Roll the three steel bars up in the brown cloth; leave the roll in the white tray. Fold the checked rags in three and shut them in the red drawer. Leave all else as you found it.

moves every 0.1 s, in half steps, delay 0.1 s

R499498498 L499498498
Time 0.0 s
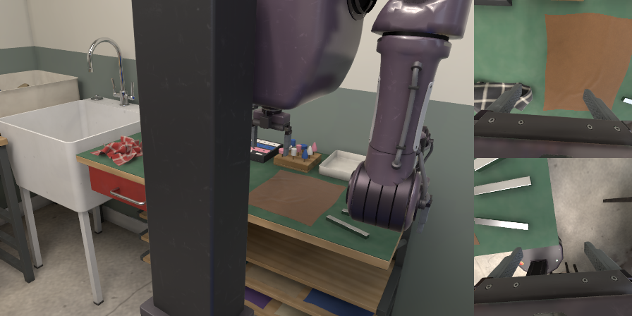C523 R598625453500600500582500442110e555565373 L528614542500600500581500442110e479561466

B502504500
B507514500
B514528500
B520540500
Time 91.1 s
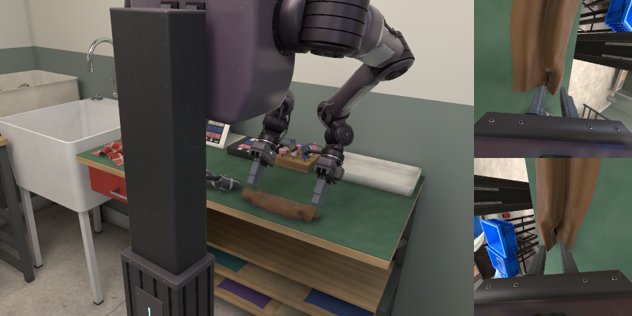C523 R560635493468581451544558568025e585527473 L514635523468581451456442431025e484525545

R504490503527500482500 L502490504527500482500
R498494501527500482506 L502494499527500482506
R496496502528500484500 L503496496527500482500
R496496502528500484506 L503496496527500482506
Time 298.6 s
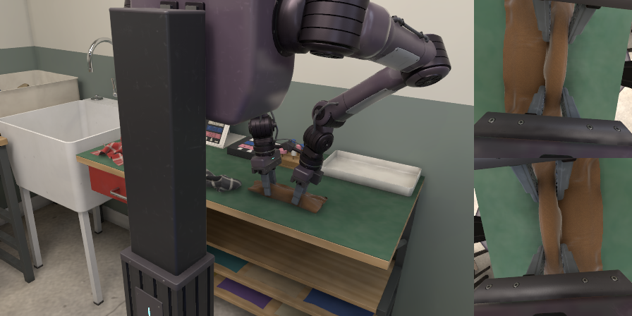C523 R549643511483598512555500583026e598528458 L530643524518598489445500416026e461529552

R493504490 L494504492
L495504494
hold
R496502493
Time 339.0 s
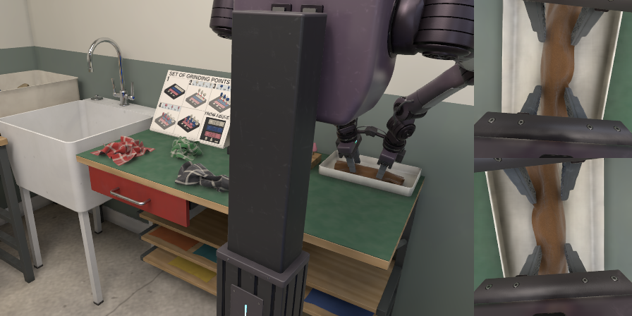C523 R630639559501591541549464579040e639529471 L611639572537591519451536421041e526529551

hold
L499498498
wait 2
R501500497
hold
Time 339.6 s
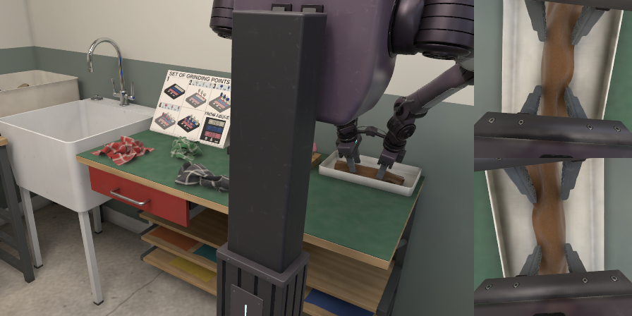C523 R630639559501591541549464579040e639529471 L611639572537591519451536421041e526529551

R499498498
R497498499500500500497
R497496499500500500509
R498494496 L496494497
R497488495 L496488496
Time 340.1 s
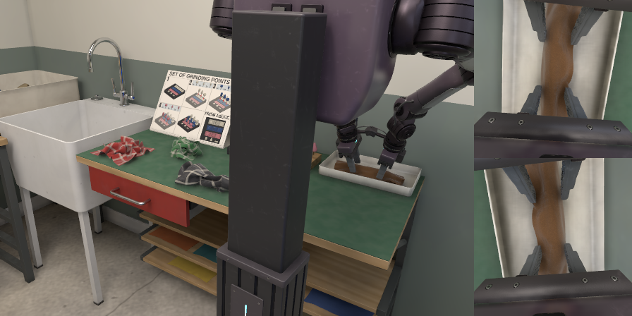C523 R630639559501591541549464579040e638529471 L611639572537591519451536421041e526529551

R496478493 L495478494
R494472492 L494472492
R496470491 L494468492e501478506
R496470491 L496470491e498478505
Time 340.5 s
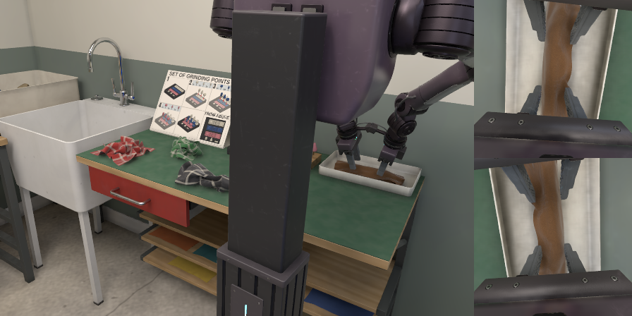C523 R630635559501591541549464579039e641526470 L610635571537591519451536421041e524526553

R495476494 L495478494
R496484496 L496486496
L498492496
L499496498
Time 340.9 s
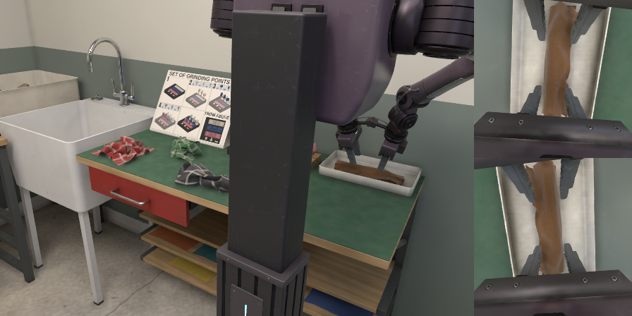C523 R629630557501591541549464579039e643523469 L609630570537591519451536421041e522522554

hold
R498498496
hold
L496496497
R496490491 L493490495
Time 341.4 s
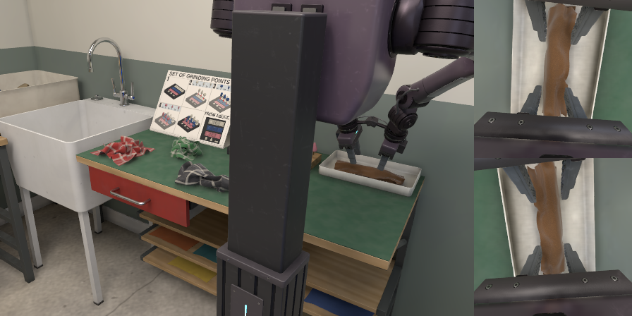C523 R629630557501591541549464579039e643523469 L609630570537591519451536421041e522522554

R492482484 L487482491
R487468473 L477470485
R481456462e524468477 L467458478
R474450452499500503500e525466474 L458450474499498503500
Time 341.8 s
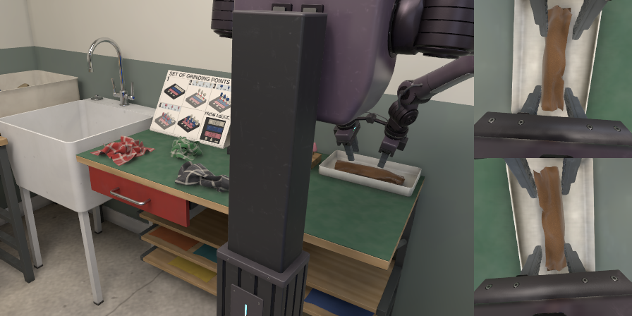C523 R627625553501591541549464579039e646520466 L606625567537591519451536421041e519519556

R469448446499500507500e528466466 L449450469496494506500
R463448443498500510500 L444456467493490508500
R460452442497500513500 L439464467491486509500
R456454442495500516500 L437468467491484509500e470474506
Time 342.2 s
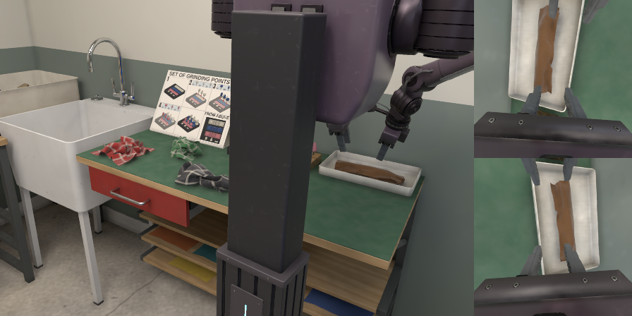C523 R620614542496591540551467579039e653512458 L594615561532593518454532417041e509512559

R453456441495500518500 L434470466490482512500e472476507
R453456441495500518500 L434470466491482513500
R454458438495498518500 L433470464488484512500
R455456440495498518500 L436468465488484512500
